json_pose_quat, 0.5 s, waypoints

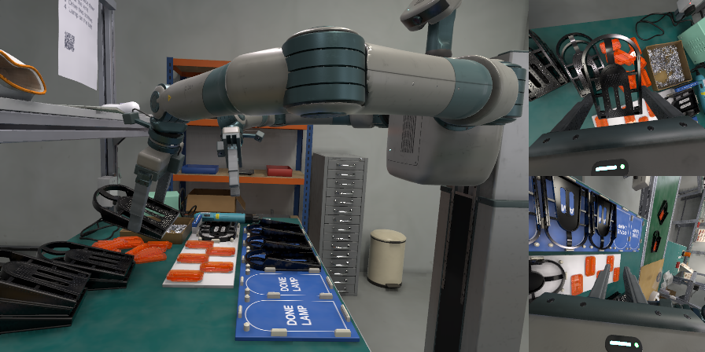R 577 21 180, -9 71 -70, 5 70 71, 31. L 765 148 140, 29 -29 -91, -14 -96 26, 111. Base. Camera 531 885 328, -4 -99 -13, -100 3 4
{"right": {"position": [0.577, 0.021, 0.180], "rotation": [0.053, -0.004, -0.922, -0.385], "gripper": 0.031}, "left": {"position": [0.765, 0.148, 0.140], "rotation": [0.139, 0.977, -0.051, 0.156], "gripper": 0.111}, "base": [0.000, 0.000, 0.000]}

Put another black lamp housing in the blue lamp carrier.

{"right": {"position": [0.611, -0.021, 0.216], "rotation": [-0.096, 0.156, -0.814, -0.552]}, "left": {"position": [0.682, 0.090, 0.162], "rotation": [0.370, 0.887, -0.218, 0.168], "gripper": 0.100}, "base": [-0.001, 0.000, 0.000]}
